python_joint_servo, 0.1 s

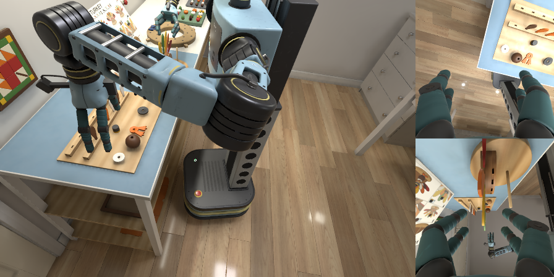R joints 48 117 -80 102 -17 75 -27, 291 -420 953, 21 80 -56, -97 25 0, 58, tips 19 -37 131, 19 37 131, -19 38 131, -19 -38 131. L joints 141 70 -124 107 -71 99 -56, 420 343 1073, 0 0 -100, 0 -100 0, 112, tips 19 66 131, 19 -66 131, -19 -66 131, -19 66 131. Torso joints 669. Base. Camera 250 732 1468, -13 -64 -75, -99 11 8
right.servo_j([0.829, 2.043, -1.391, 1.782, -0.304, 1.308, -0.477])
right.gripper.move(0.058)
right.move_thumb(0.019, -0.037, 0.131)
right.move_index(0.019, 0.037, 0.131)
right.move_middle(-0.019, 0.038, 0.131)
right.move_ring(-0.019, -0.038, 0.131)
left.servo_j([2.457, 1.223, -2.167, 1.868, -1.235, 1.732, -0.986])
left.gripper.move(0.112)
left.move_thumb(0.019, 0.066, 0.131)
left.move_index(0.019, -0.066, 0.131)
left.move_middle(-0.019, -0.066, 0.131)
left.move_ring(-0.019, 0.066, 0.131)
torso.move(0.669)
base.move(0.000, 0.000, 0.000)

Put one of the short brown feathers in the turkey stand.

right.servo_j([0.811, 2.119, -1.202, 2.086, -0.402, 1.106, -0.204])
right.move_index(0.019, 0.038, 0.131)
left.servo_j([2.457, 1.223, -2.166, 1.868, -1.234, 1.732, -0.986])
